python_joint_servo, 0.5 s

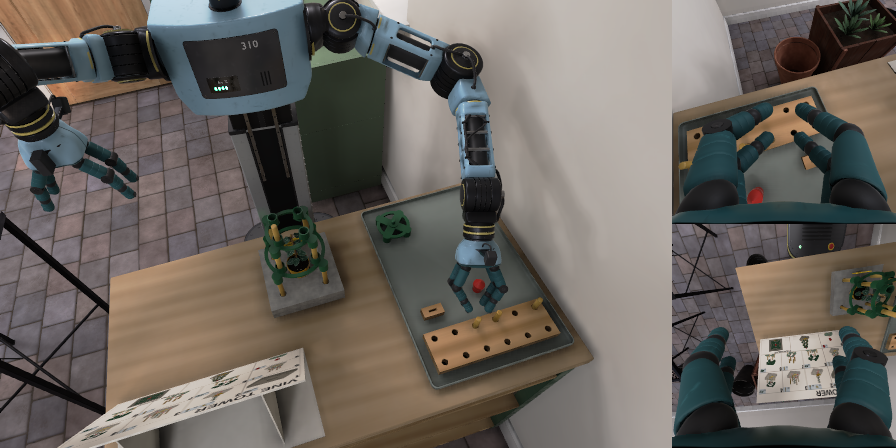R joints 125 53 -97 97 114 -108 -43, 443 -249 446, 0 0 -100, 0 100 0, 112, tips 19 -66 131, 19 66 131, -19 66 131, -19 -66 131. L joints 49 65 -62 80 73 -33 93, 633 407 150, 69 -13 -71, -18 -98 1, 22, tips 19 19 131, 19 -19 131, -19 -20 131, -19 20 131. Torso joints 770. Base. Camera 960 114 951, -59 4 -81, 16 99 -6
right.servo_j([2.174, 0.931, -1.685, 1.699, 1.983, -1.889, -0.758])
right.gripper.move(0.112)
right.move_thumb(0.019, -0.066, 0.131)
right.move_index(0.019, 0.066, 0.131)
right.move_middle(-0.019, 0.066, 0.131)
right.move_ring(-0.019, -0.066, 0.131)
left.servo_j([0.854, 1.137, -1.075, 1.402, 1.281, -0.573, 1.629])
left.gripper.move(0.022)
left.move_thumb(0.019, 0.019, 0.131)
left.move_index(0.019, -0.019, 0.131)
left.move_middle(-0.019, -0.020, 0.131)
left.move_ring(-0.019, 0.020, 0.131)
torso.move(0.770)
base.move(0.000, 0.000, 0.000)

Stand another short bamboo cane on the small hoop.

right.servo_j([2.174, 0.932, -1.685, 1.700, 1.983, -1.889, -0.758])
left.servo_j([0.782, 0.979, -1.093, 1.163, 1.131, -0.441, 1.743])
